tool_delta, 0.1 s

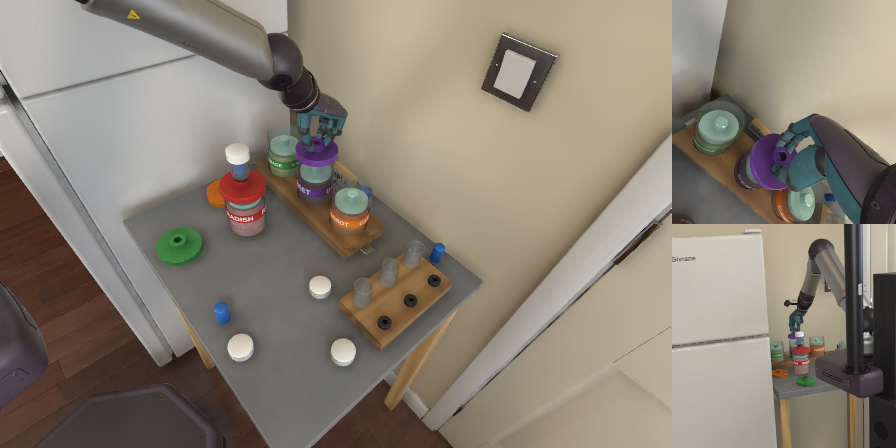R -8 457 633, 0 100 0, 63 0 78, 22, tips 14 29 124, 24 66 125, 5 66 125, -10 43 56, -22 41 51. Camera 630, 5 74 67, 100 -7 0

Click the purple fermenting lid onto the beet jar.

R499499507499502500485t504532487i497481494m501485494r500500500l500500500
